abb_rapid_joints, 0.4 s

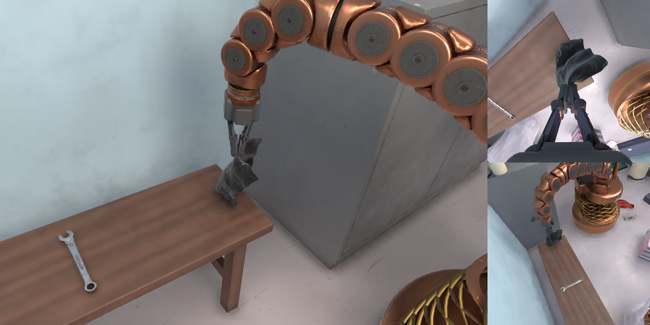R joints 44 20 9 7 -8 30 54, 420 -566 486, 0 0 -100, -92 39 0, 3. Torso joints 117. Camera 779 65 1023, -40 -67 -62, -89 45 9
MoveAbsJ [44.1,20.1,8.6,7.3,-8.3,29.8,53.9], vmax, fine, tool0;
g_MoveTo 2.6;
Set_torso [116.8];

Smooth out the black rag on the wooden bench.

MoveAbsJ [47.3,19.7,7.3,6.9,-7.5,30.8,29.9], vmax, fine, tool0;
g_MoveTo 4.2;
